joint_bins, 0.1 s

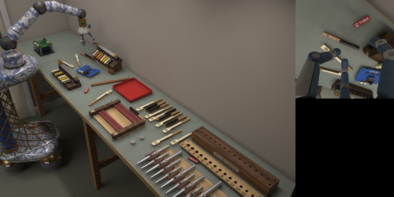R joints 0 47 -1 68 1 65 87, 639 -4 124, 0 0 -100, 3 -100 0, 56, tips 0 -19 147, 60 35 147, -16 9 146. Torso joints 580. Base. Camera -274 -2200 1153, 47 67 -57, 81 -58 -2

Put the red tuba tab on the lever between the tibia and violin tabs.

128 143 128 106 128 134 128 100 128 128 128 128 128 128 128 128 128 128 128 128 128
